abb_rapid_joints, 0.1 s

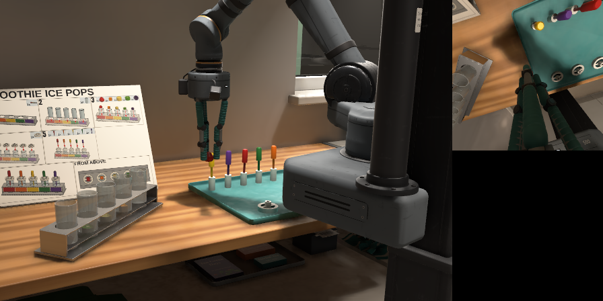R joints 33 -51 27 106 -15 56 -9, 526 29 128, -1 0 -100, 22 -98 0, 23. Torso joints 699. Base. Camera -497 865 445, 73 -64 -23, -65 -76 2
MoveAbsJ [32.6,-51.2,27.0,105.8,-14.6,55.9,-9.1], vmax, fine, tool0;
g_MoveTo 22.7;
Set_torso [698.8];
Set_base [0.0,0.0,0.0];

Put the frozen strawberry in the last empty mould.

MoveAbsJ [24.6,-47.9,31.3,96.0,-16.3,62.0,-6.3], vmax, fine, tool0;
g_MoveTo 20.6;
